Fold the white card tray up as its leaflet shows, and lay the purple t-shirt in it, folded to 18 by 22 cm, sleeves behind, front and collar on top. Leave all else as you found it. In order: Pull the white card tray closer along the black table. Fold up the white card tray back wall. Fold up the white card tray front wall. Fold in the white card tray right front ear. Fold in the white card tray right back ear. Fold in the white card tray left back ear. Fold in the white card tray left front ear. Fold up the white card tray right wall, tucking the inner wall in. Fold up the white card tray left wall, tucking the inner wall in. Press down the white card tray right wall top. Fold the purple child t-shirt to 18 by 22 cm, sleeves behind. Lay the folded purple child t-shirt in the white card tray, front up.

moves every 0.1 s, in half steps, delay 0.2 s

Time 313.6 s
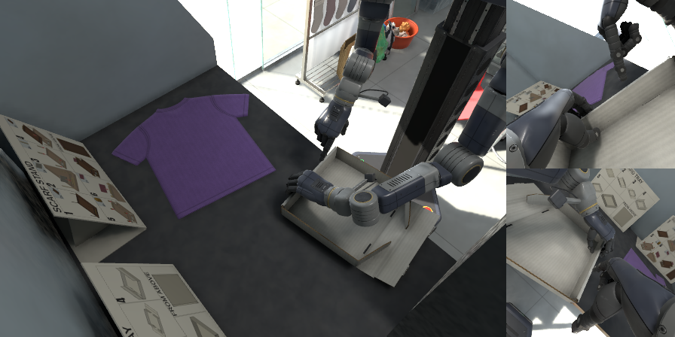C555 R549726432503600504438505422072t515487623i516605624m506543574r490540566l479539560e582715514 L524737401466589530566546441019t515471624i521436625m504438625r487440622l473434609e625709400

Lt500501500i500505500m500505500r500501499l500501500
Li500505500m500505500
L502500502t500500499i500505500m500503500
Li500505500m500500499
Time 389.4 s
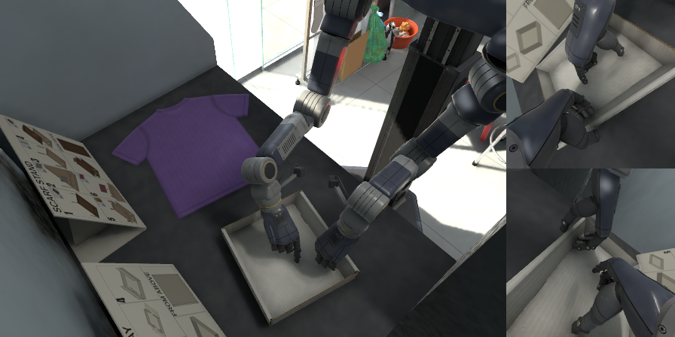C555 R512742362500600499546499411072t515487622i515603624m506544575r490540566l479539560e534704449 L543738355530594515583466544032t515475625i521428626m504426625r488431622l473428609e599712407

Lt500496500l500505500
Lt500496500l500505500
Lt500496500l500505500
Lt500495500l500505500
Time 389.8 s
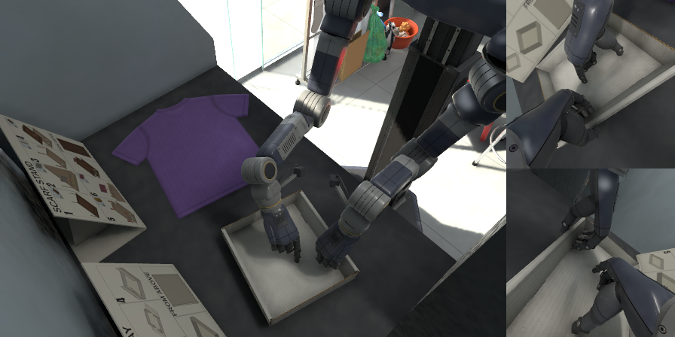C555 R512742362500600499546499411072t515487622i515603624m506544575r490540566l479539560e534704449 L544738356530594515584467544028t515469625i521426626m504425626r488430622l473434609e599713407

Lt500493498i500505499m500503499l500493500
hold
Lr500503499
Lm500504499
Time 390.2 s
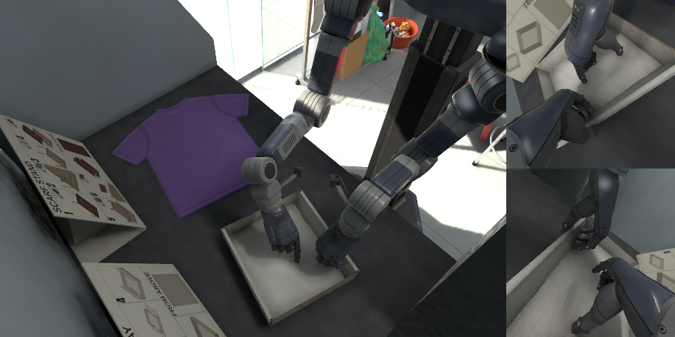C555 R512742362500600499546499411072t515487622i515603624m506544575r490540566l479539560e534704449 L544738356530594515584467544025t515466625i521426626m504425626r488429622l473438610e599713407

hold
Li500505499r500502499
Ri499488503 Lt501492497
hold
Lt501490497i500507499m500505499
hold
Ri500488502 Lt501488496i500508499
hold
Lt501486495i500509498m501506498
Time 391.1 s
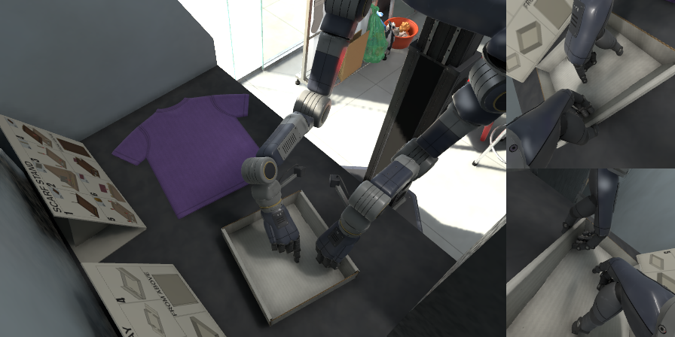C555 R512742362500600499546499411072t515487622i515603625m506544575r490540566l479539560e534704449 L544738356529594515584467544024t515466624i521427625m504425625r487430621l473431609e600713407

hold
Lt502484494i500510498m500507498
hold
Rt498506501i501488503 Lt502482494i499511498m500507499r500503500
Lt502481493i499512498m500508499
hold
Lt502479492i500513497m500508498r501504499
Lt502478491
Lt503477491i500514497m501509498
Lt503476490r500504499
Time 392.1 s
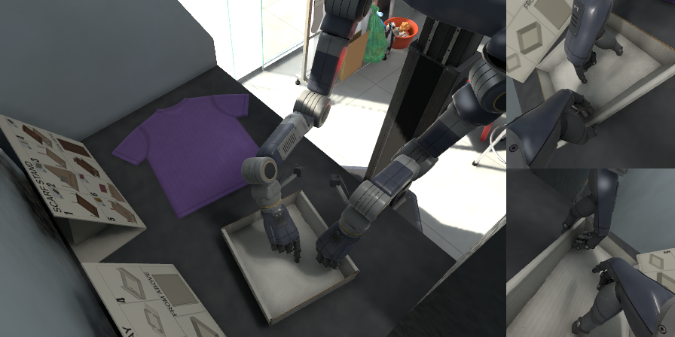C555 R512742362500600499546499411072t515487622i515603624m506544575r490540566l479539560e534704449 L544738356529594515584467544023t515465624i521428625m504426625r487430622l473431609e600713407

hold
Lt503474488i500515496m500509497
hold
Lt503472487i499516495m500510497
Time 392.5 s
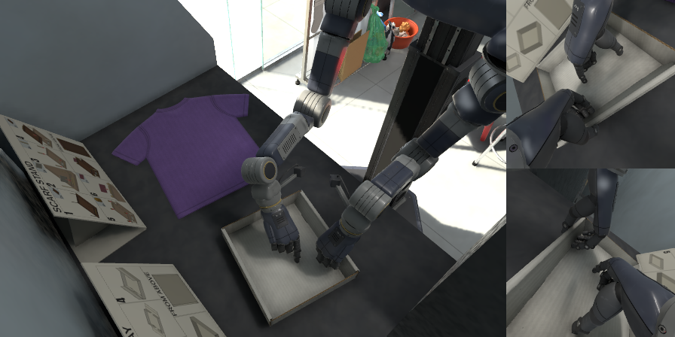C555 R512742362500600499546499411072t515487622i515603624m506544575r490540566l479539560e534704449 L544738356529594515584467544022t515465624i521428625m504426625r488430621l473431609e600713407

hold
Lt503471486i499517495r500504499
hold
Lt504469485i500518495m500511497
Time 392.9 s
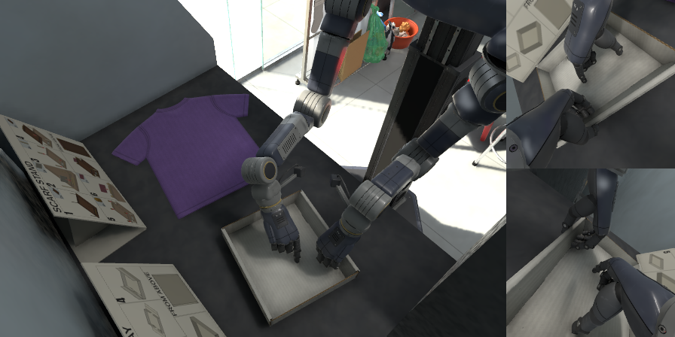C555 R512742362500600499546499411072t515487622i515603624m506544575r490540566l479539560e534704449 L544738356529594515584467544021t515464624i521429625m504426625r488430621l473431609e600713407

hold
Lt504468484i500519495r500505499
hold
hold
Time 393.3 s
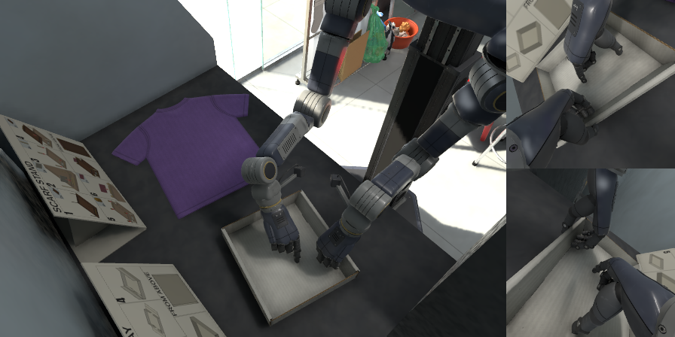C555 R512742362500600499546499411072t515487622i515603624m506544575r490540566l479539560e534704449 L544738356529594515584467544021t515464623i521429625m504427625r487431621l473431609e600713407

hold
hold
hold
Ri500488503
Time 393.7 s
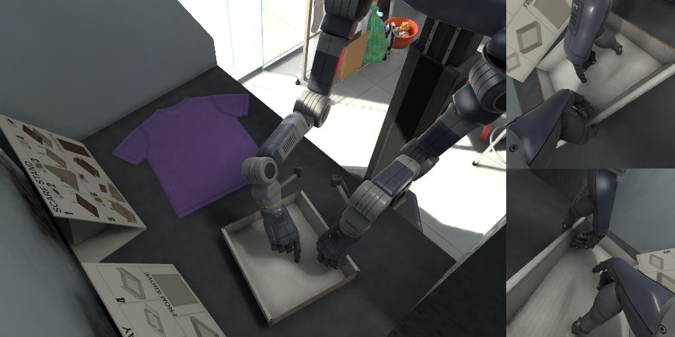C555 R512742362500600499546499411072t515487622i515603624m506544575r490540566l479539560e534704449 L545738356529594515584467544019t515463623i521430625m504427625r487431621l473431609e600713407

hold
hold
hold
hold
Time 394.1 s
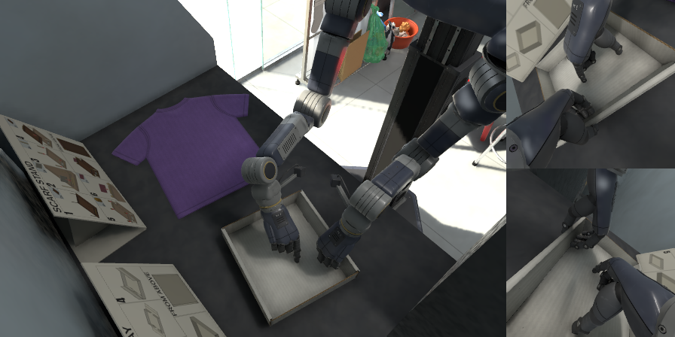C555 R512742362500600499546499411072t515487622i515603624m506544575r490540566l479539560e534704449 L545738356530594515584467544019t515463623i521430625m504428625r487431621l473431609e600713407

hold
hold
hold
hold
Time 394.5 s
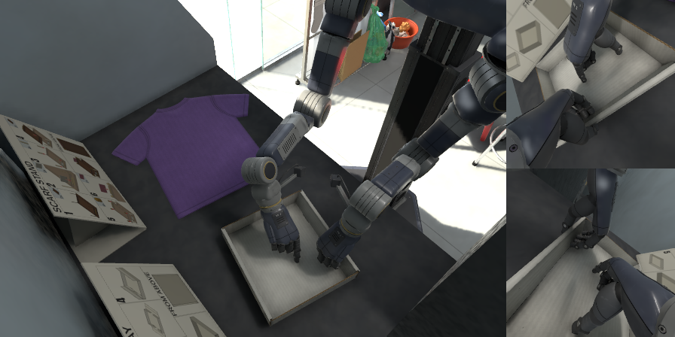C555 R512742362500600499546499411072t515487622i515603624m506544575r490540566l479539560e534704449 L545738356530594515584467544018t515463623i521430625m504428625r487432621l473431609e600713407

hold
hold
hold
hold
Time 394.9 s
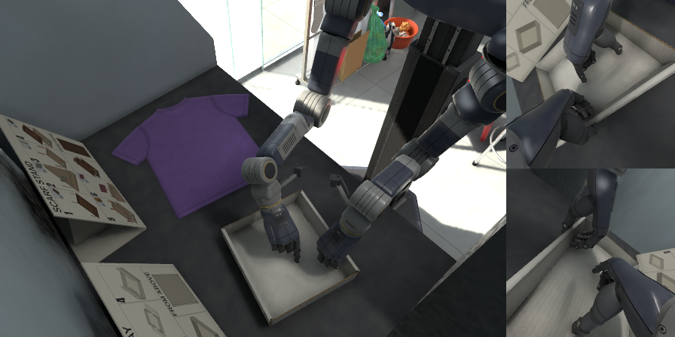C555 R512742362500600499546499411072t515487622i515603624m506544575r490540566l479539560e534704449 L545738356530594515584466544018t515463623i521430625m504428625r487432621l473431609e600713407

hold
hold
hold
Lt504471485r501504499
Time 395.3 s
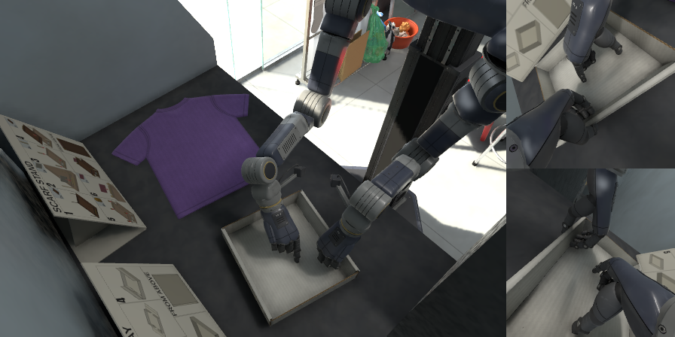C555 R512742362500600499546499411072t515487622i515603624m506544575r490540566l479539560e534704449 L545738356530594515583466544018t515462623i521431625m504428625r487432621l473431609e600713407

hold
hold
hold
hold
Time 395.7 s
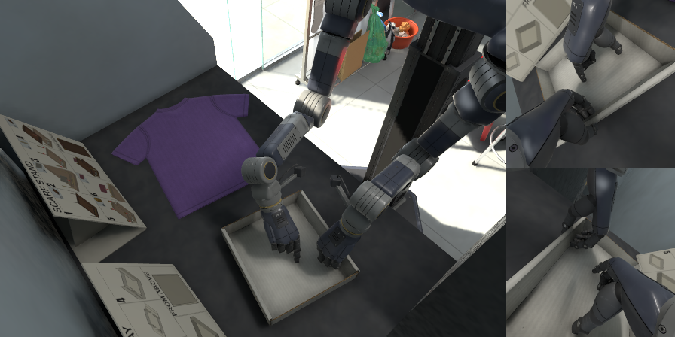C555 R512742362500600499546499411072t515487622i515603624m506544575r490540566l479539560e534704449 L545738356530594516583466544017t515462623i521431625m504429625r488432621l473431609e600713407

hold
hold
L500500500
L502498500
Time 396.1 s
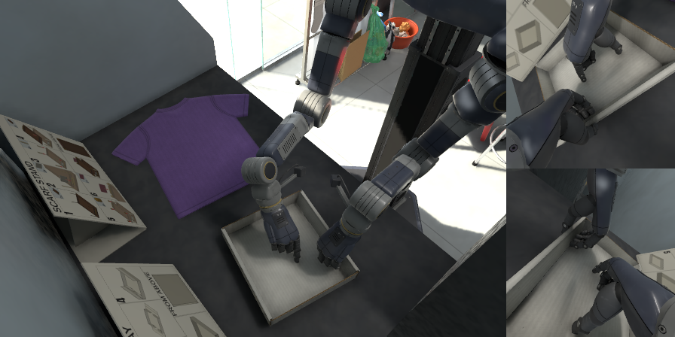C555 R512742362500600499546499411072t515487622i515603624m506544575r490540566l479539560e534704449 L545738356530594516583466544017t516462623i521431625m504429625r488432621l473431609e600713407

L504496502
Rt498506501i501488502 L506496502t503473487m501509497r500504499
Rt498506501 L506494502t503473487i499519494m501510497r500505499l500501500
L506494504
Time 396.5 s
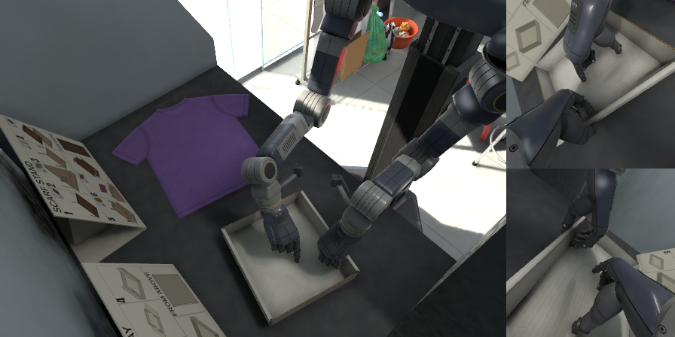C555 R512742362500600499546499411072t515487622i515603625m506544575r490540566l479539560e534704449 L545738356530594515583466544015t516460622i521431625m504429625r488432621l473431609e601713407

Ri500488503 L506492504
Lt503477489i499520494m500511497r500506499
Li499521493r500507498l499501500
hold
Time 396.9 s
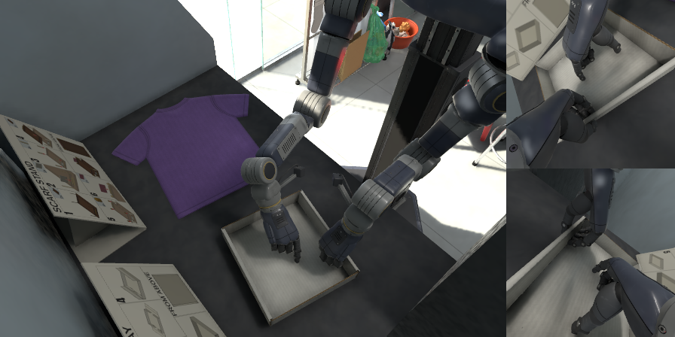C555 R512742362500600499546499411072t516487622i516603624m506544575r490540566l479539560e534704449 L546738357530594516583466544010t516456621i521431625m504430624r488432621l473431609e602713408

Li500520494m500509497r500507498l500502500
hold
hold
Lt502478489i499520492m501509496l500501500
Rt497507501
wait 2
Ri499488502 L502494502
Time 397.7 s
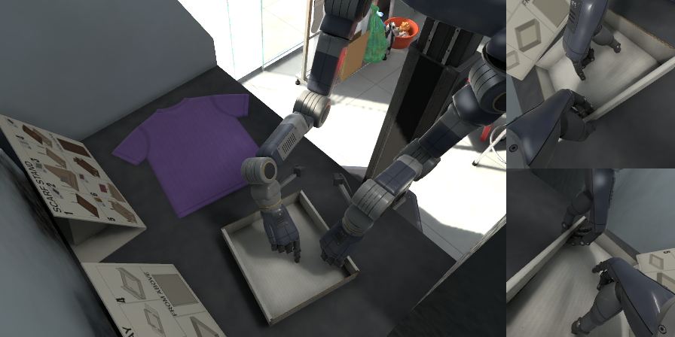C555 R512742362500600499546499411071t515487622i516603624m506544575r490540566l479539560e534704449 L546738357530594516583466544006t516455622i521434625m505434624r487435621l473434609e602713408

hold
hold
Ri499489503
hold
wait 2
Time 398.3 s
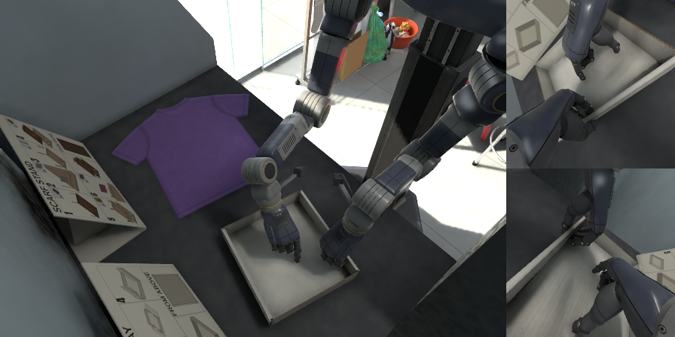C555 R512742362500600499547499412070t515488622i515602625m506544575r490540566l479539560e534704449 L546738357530594516583466544006t516455622i521434625m505433624r487435621l473434609e602713408

R500520506
hold
hold
Lt502479489i499520492m500509497r501507498
Ri500490502
Ri500491502
hold
Rt499505502
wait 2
Rt498505501i499491502
hold
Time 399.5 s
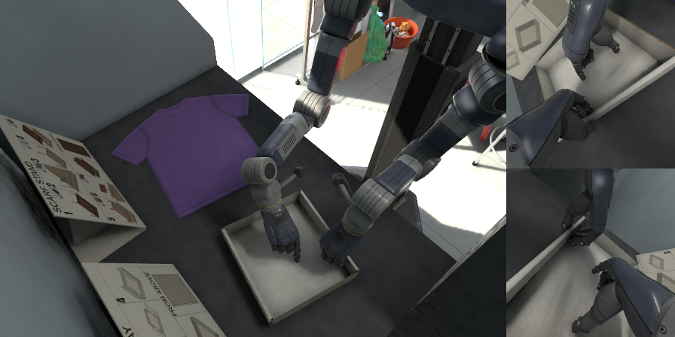C555 R512742362500600499547499411070t515488622i516601625m506544575r490540566l479539560e534704449 L546738357530594516583466544006t516455622i522434625m505434624r488435621l473434609e602713408

hold
Lt502480490i499521492l500501500
hold
Rt499504501
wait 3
Rt499505500
hold
hold
Rt499505502
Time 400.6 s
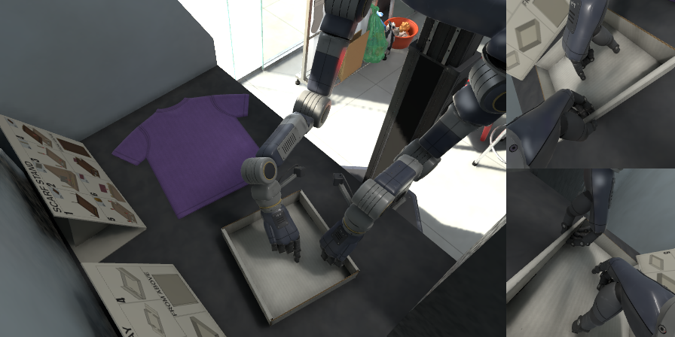C555 R512742362500600499547499412070t515488622i515601625m506544575r490540566l479539560e534704449 L546738357530594516583466544006t516455622i522434625m505434624r488435621l473435609e602713408

hold
hold
Rt499505500
Ri499492501
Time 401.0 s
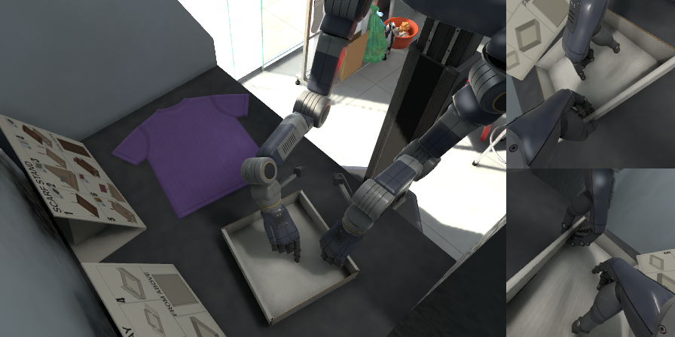C555 R512742362500600499547499412070t515487622i515601625m506544575r490540566l479539560e534704449 L546738357530594516583466544006t516455622i522434625m505434624r488435621l473435609e602713408

hold
hold
L500496500
Ri499489502 L500498500
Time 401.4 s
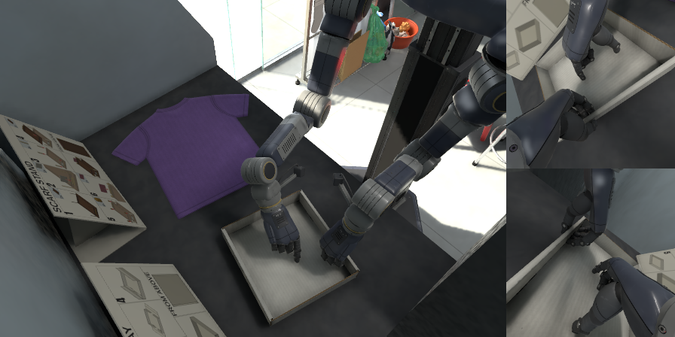C555 R512742362500600499547499412070t515488622i515602624m506544575r490540566l479539560e534704449 L546738357530594516583466544006t516455622i522434625m505434624r488435621l473435609e602713408

Ri499489503 L500502500
Rt500504501 L500504500
L498506500
Ri500489502 L498508498
L500510498
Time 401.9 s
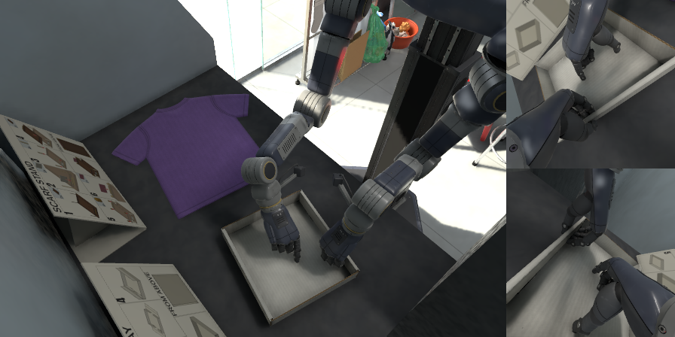C555 R512742362500600499547499412070t514488622i515602625m506544575r490540566l479539560e534704449 L546738357530594516583466544006t516456622i522435625m505435624r488436621l473435609e602713408

Ri500490502 L500510500t502476489m500506498r500505498
hold
Rt501504501
Lt502474487i498517493
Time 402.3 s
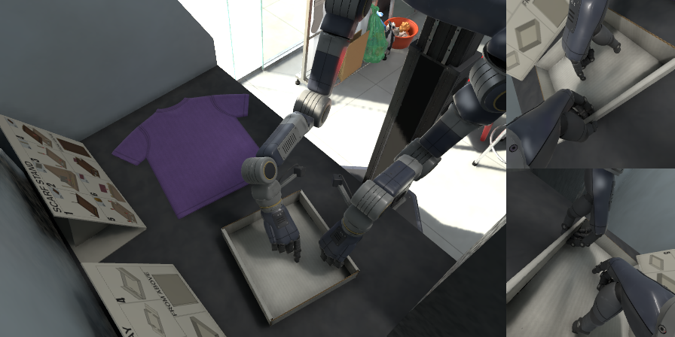C555 R512742362500600499547499412070t515488622i515602625m506544575r490540566l479539560e534704449 L546739357530594515583466544005t516458623i522438624m505437623r488438620l473435609e602713408

L502508500
hold
hold
hold
hold
hold
hold
hold
hold
hold
Ri500490502
hold
Lt503474487m500504499r501503499l500501500
hold
Rt501504501
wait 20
Lt503473487r500502500
hold
hold
hold
Li499518493r500504499
hold
hold
hold
hold
hold
hold
hold
hold
R502500510
R503480514
R503464514t501500501i501493502 Lt504473486m499503499
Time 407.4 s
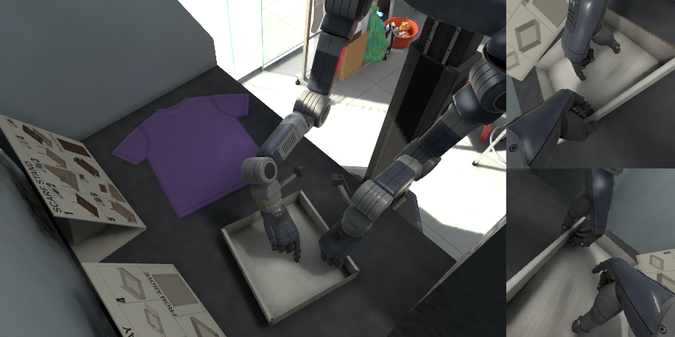C555 R512742362500600499547499412069t515488622i515602625m506544575r490540566l479539560e534704449 L546739357530594515583466544005t516457623i521438624m505437623r488438620l473436609e602713408

R505458518t500497500i501507499
R505462526502500502500t499497500i500512498
R503466530i499511497
R501472534504500500500
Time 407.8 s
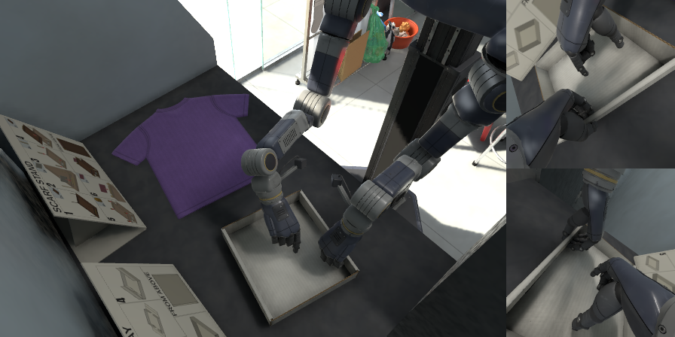C555 R512736365500600500547500411064t516490624i516594627m506544575r490540566l479539560e534705450 L546739357530594516583466544005t516458623i521438624m504437623r488439620l473436609e602713408

R502476538506500500500t500499500
R504480542506500502500i500501500
R508484542506500502500
R514488541506500502500
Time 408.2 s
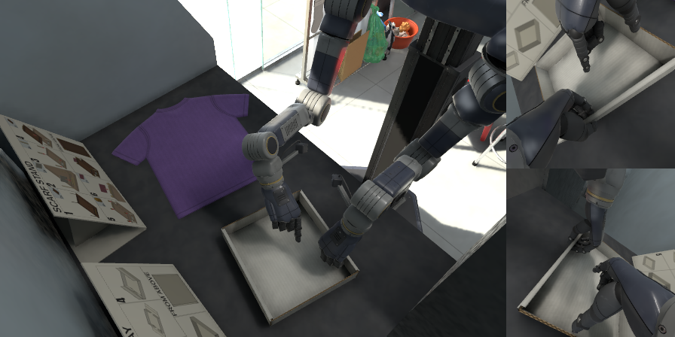C555 R512729373499600502546502411072t515488623i515605624m506544575r490540566l479539560e534706453 L546739357530594516583466544005t516458623i521438624m503437623r488439620l473436609e602713408

R520492541506500502500
R524496541506500504500
R526498539506500504500
R529500535506500502500
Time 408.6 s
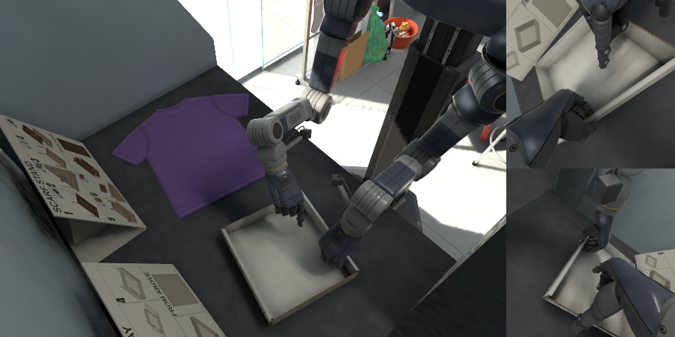C555 R515726382498600506546507412071t515488623i515604624m506544575r490540566l479539560e537709458 L546739357530594516583466544005t516458623i521438624m503437623r488439620l473436609e602713408

R529504533
R531508529
R529512523502498500500 Lm501502500
R518510511
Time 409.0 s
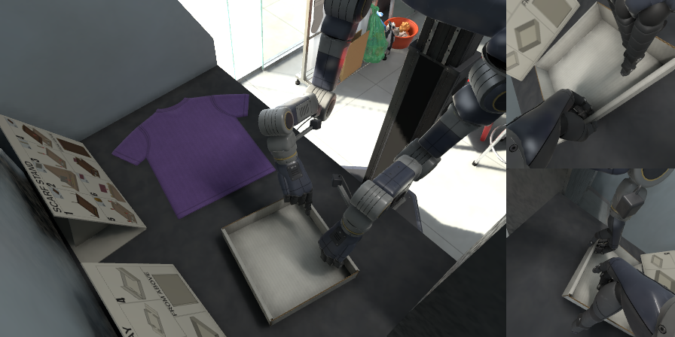C555 R521726390496599510546511412071t515488623i515604624m506544575r490540566l479539560e541712463 L546739357530594516583466544005t516458623i521438624m503437623r488439620l473436609e602713408

hold
hold
Ri501502499
hold
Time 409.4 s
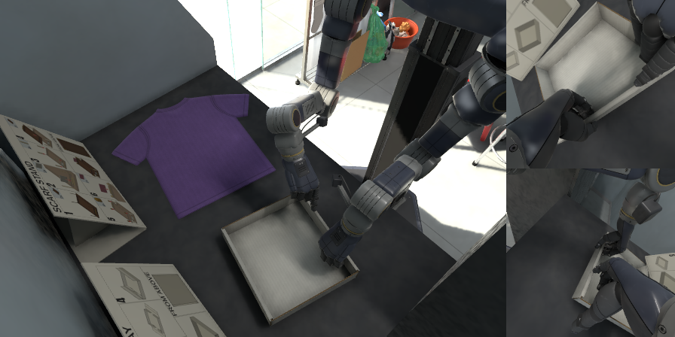C555 R525728393496599510546511412071t515488623i514604624m506544575r490540566l479539560e543713467 L546739357530594516583466544005t516458623i521438624m504437624r488439620l473436609e602713408

R500506502i502503499
R500512502i502504499
R500514502i502505498
R502516502502500502500
R502518502
